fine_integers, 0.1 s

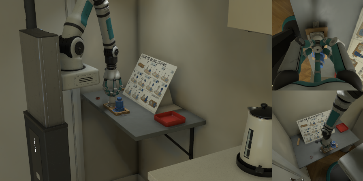R 383 150 94, 0 -1 -100, 41 -91 1, 34, tips 0 -25 147, 24 -8 146, 15 20 146, -14 20 147, -24 -8 147. Base. Camera -678 -1673 792, 53 79 -31, 83 -56 -1
38280,15032,9379,30639,6537,-11,3351,0,-2456,14669,2355,-770,14646,1471,2022,14647,-1445,2003,14705,-2416,-770,14672,0,0,0

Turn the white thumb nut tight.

38310,15046,9393,28436,13287,-94,3367,0,-2452,14673,2351,-778,14639,1441,1998,14633,-1437,1989,14708,-2458,-762,14604,5,5,-1
